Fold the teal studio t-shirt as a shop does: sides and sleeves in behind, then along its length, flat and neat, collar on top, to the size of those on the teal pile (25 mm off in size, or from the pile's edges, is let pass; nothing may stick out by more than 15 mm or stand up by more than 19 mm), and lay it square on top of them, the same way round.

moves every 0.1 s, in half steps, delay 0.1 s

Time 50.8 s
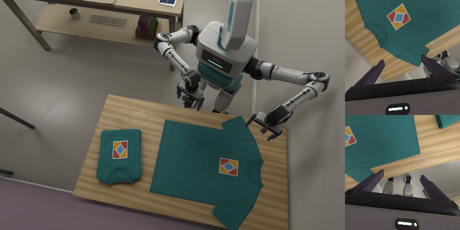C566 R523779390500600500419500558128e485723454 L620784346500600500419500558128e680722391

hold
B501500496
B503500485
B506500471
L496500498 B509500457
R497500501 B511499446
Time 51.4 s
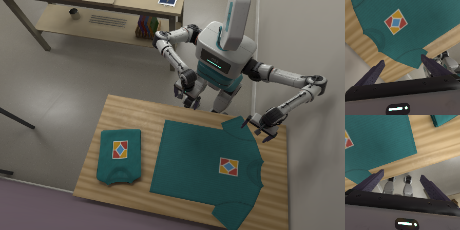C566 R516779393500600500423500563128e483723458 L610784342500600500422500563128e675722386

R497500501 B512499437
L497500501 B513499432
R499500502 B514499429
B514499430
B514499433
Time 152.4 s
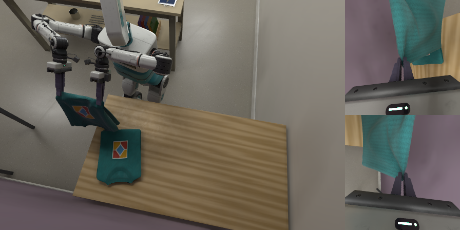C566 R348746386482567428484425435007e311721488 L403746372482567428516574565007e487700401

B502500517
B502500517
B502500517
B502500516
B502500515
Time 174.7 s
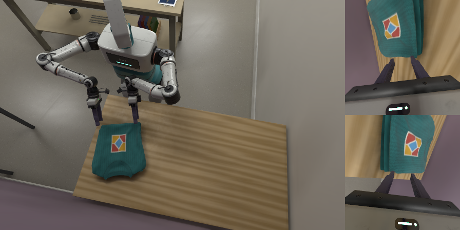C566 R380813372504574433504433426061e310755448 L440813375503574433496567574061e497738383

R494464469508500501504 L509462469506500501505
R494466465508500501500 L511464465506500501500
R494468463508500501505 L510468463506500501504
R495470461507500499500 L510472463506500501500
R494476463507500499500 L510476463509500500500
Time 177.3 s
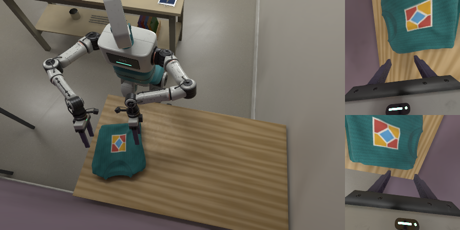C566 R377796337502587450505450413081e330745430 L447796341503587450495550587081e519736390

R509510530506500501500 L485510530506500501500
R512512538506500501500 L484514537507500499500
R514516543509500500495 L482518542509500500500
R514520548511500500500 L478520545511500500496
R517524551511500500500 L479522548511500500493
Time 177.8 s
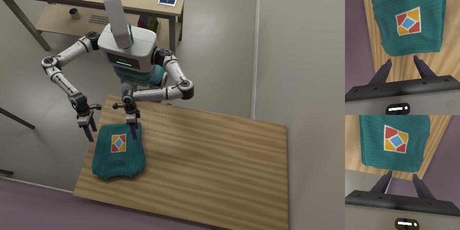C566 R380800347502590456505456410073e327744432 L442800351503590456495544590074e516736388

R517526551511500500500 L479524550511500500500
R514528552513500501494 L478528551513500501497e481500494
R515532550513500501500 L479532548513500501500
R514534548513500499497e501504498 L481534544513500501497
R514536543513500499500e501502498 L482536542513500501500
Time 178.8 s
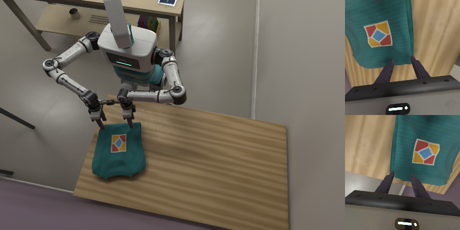C566 R387817371501597477505477403058e326748432 L433817373501597476495524597059e506741384

R502534510508500501500 L498534510511500500500
R500534504506500501500 L499534506508500501500
R500534504506500501500 L500532504
R500530504504500500500 L500530504504500500497
R499526502503500499500 L499526502504500500497
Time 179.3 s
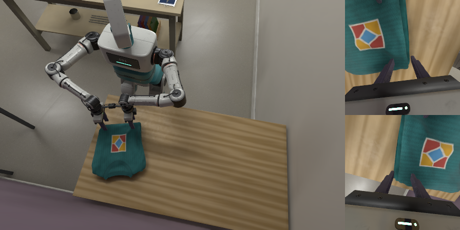C566 R387827373501599485505485401058e328753430 L432827376501599485494515599059e506747382

R497524501503500499497 L499524502
R500518500502500501500 L500518500502500501500
R502512501502500501500 L502514501
R500506500
hold
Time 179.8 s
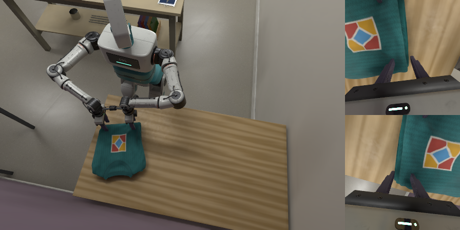C566 R387833374501599487505487401055e329756429 L432833376501599488494512599056e505750382

hold
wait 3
R500502500 L498502499
R500504500 L498504499
R500508500 L500508500e496494500
R500510500e503498499 L500510500e498500499
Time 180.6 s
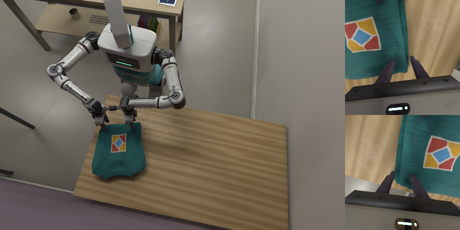C566 R387833374501599487505487401055e329756429 L432834376501599488494512599056e505751382

R502510501 L500508500e498506499
R500510500 L502510501e500502500
R499510502 L500508500e500500500
R499508502 L500508500e498504499
hold
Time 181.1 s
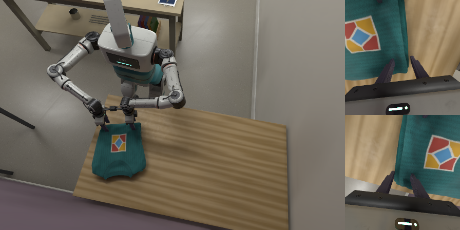C566 R387835374501599487505487401055e329756429 L432835376501599487494513599056e505750382

hold
hold
R500508500
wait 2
R501506498502500501495 L502506496503500499494
R501504494502500501489 L501504494503500499488
R501504492 L501504492
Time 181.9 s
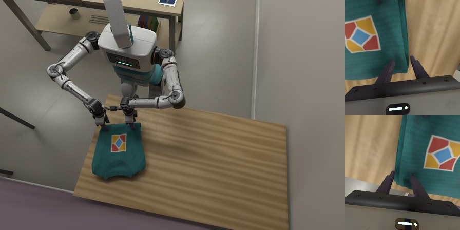C566 R387835374500599486505486401055e329756429 L432835376501599487494513599055e504751382

R500504491501500498483 L500504489500500500483
R500504491 L501504492
R500506496500500500493 L502504496500502500492
R501506494 L501504494
R501506494500500500494 L501504494500500500494
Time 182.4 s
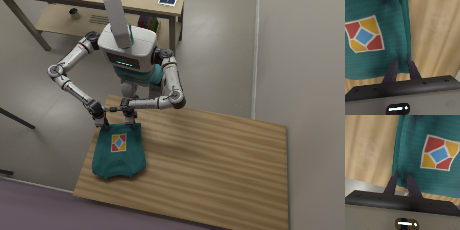C566 R387835371501599485505485401031e330756428 L432835373501599486495514599031e505751382

R500506491 L501504492
R499506493500500500493 L501506492500500500494
R500504491 L502504490498500499500
R500506491500500500490 L502504490498500499490
R500506491497500501490 L500504489498500499490
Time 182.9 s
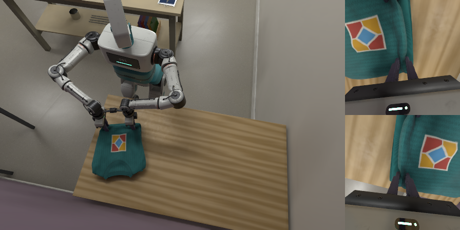C566 R388834369501599484505484401012e330757428 L432834372501599484495516599013e505751382

R499506493497500501494 L501508492498500499494
R498506495500500500494 L502506496500500500494
L503506497
R497506497
hold
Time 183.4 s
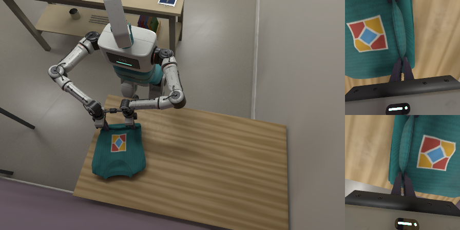C566 R388834368501599484505484401007e331757428 L432834370500599484495516598008e505751382

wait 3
R498498495 L502498496
R497490492497500501500 L502490494498500499500
R498482490 L501484492
R500476491 L501478492498500499500
R500474491498500499500 L502472490
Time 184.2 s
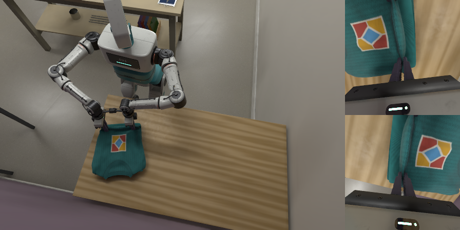C566 R387831367501598483505483402007e331756428 L432832369500598483495517598007e506750382

R500470491496500500500 L502470490496500498500
R498466488 L500466489
R499464487496500500500 L501464487496500500500
R503464484e504480500 L501462483496500500500
R502460481496500500500e507478499 L501462483496500500500
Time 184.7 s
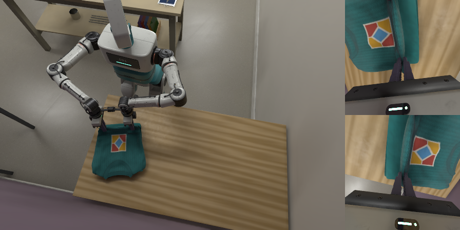C566 R387822364501598480505480402007e331752428 L433822366501598480495520598007e506746383

R501458478494500499500e504478500 L501458478494500499500e499474506
R501458477492500499500 L501456477492498499500
R500454474491500500500 L500456474492500499500
R500454470491500500500 L502456470492500499500
R502452466489500500500 L504452467489500500500
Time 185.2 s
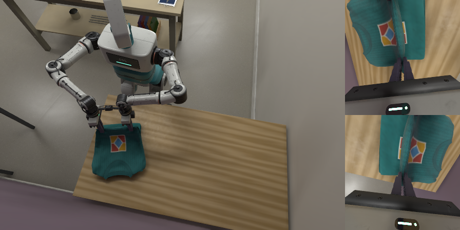C566 R388812358501597474505474404007e333746428 L433812360501597474495526597007e507740384

R502452466487500499500 L502450466487500499500
R502450466487500499500 L503448464487500499500
R503448464487500499500 L500448465487500499500
R503446464487500501500e513474501 L502446466487500501500
R502442466487500501500 L502444466487500501500e500474511
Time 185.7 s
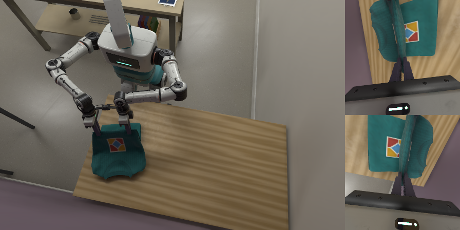C566 R388796347502593463505463407007e335742427 L434796350502593463495537593007e507734386

R502440466487500499500 L503440464486500498500e495470511
R500440465486500498500 L502440466486500498500e494474508
R501438463485500500500 L501440463485500500500e496478509
R503436464485500500500 L503438464485500500500
R503438468485500500500 L503436468485500500500
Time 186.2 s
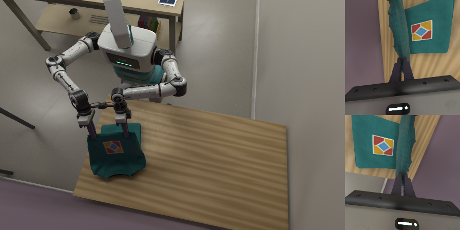C566 R389779338502587452505452413007e339735427 L434780340502587451495549587007e506728389

R501436472483500499500 L501436472486500498500
R502436481485500500500 L500436480486500498500
R500436489486502498500 L498438490485500500500
R496434505485502500500 L497434503485502500500e497470516
R489432521485504500500 L492432514485502500500e497466518
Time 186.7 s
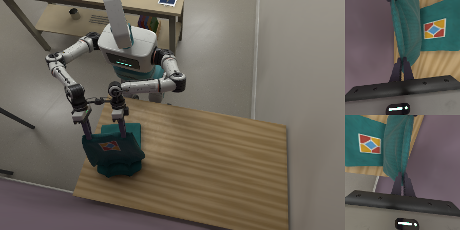C566 R389762332503580440504440420007e342730428 L434762335503580440496560580007e504722391

R486438533487506499500 L487436525486504498500e497470518
R483448539489506500500 L485448529489506500500e497476516
R487466540494506499500 L487466529494508499500
R490480544498508499500e480480526 L489480530498508499500
R491488546500508500500 L492488534500508500500
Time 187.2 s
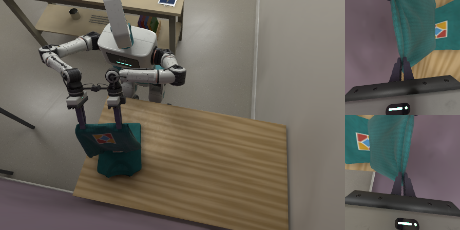C566 R386748342500574433499433426007e335724436 L431748342500574433501567574007e504715396

R492492549502508501500 L492490538500508500500
R493492551502508501500 L494492539500508500500
R497494553502508501500 L494494539502508501500
R497494553503508499500 L496494540503508499500
R497494551503508499500 L498496540503508499500
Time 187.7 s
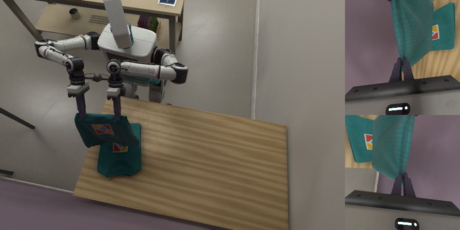C566 R384746356494574433494433426007e330720442 L429746352494575434506567574007e506713397

R497496551503508499500e493482521 L498496540503508499500
R499498552504508500500 L499496539503508499500
R498498549504508500500 L497498538504506500500
R501498544504506500500 L498500534504506500500
R502498540504506500500 L498500530503506499500
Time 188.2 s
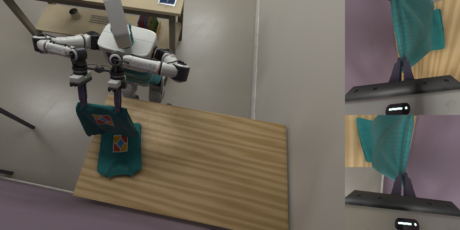C566 R383745370490576436488435425007e327716447 L428745363490577437512564576007e507712399

R501500538504506500500 L501498529503506499500e505492509
R500500535504506500500 L500498526503506499500e505492509
R499498528 L499500522503504499500
R500500515502502501500 L499500513503502499500
hold
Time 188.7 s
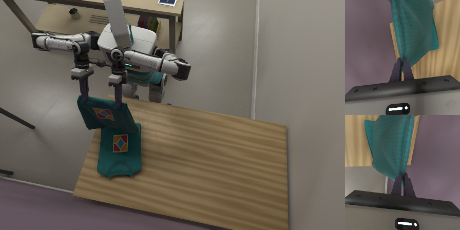C566 R383745379487578439484438423007e327714450 L428745370488578439516562577007e509710401

hold
hold
hold
hold
hold
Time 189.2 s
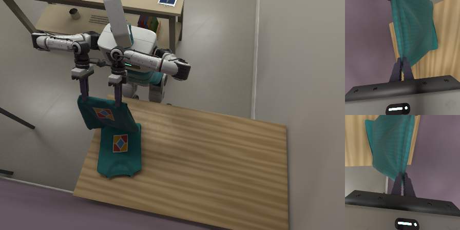C566 R383745379487579439484438423007e327714450 L428745370488579440516562577007e508710401

hold
hold
hold
hold
hold
